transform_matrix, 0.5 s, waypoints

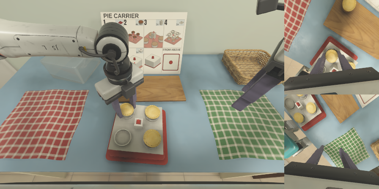R 340 -276 1037, 0 0 -100, 70 -71 0, 67. L 376 58 911, 0 0 -100, 65 -76 0, 50. Base. Head 0 52. Camera 145 0 1297, 62 0 -79, 0 -100 0
right matrix: 0.709 0.705 0.000 0.340 0.705 -0.709 0.000 -0.276 0.000 0.000 -1.000 1.037; gripper: 0.067
left matrix: 0.757 0.654 -0.002 0.376 0.654 -0.757 0.001 0.058 -0.001 -0.002 -1.000 0.911; gripper: 0.050
base: 0.000 0.000 0.000
head: -0.001 0.908

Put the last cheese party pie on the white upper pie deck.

left matrix: 0.756 0.654 0.004 0.376 0.654 -0.756 -0.008 0.058 -0.002 0.009 -1.000 0.911; gripper: 0.067
head: -0.003 0.908
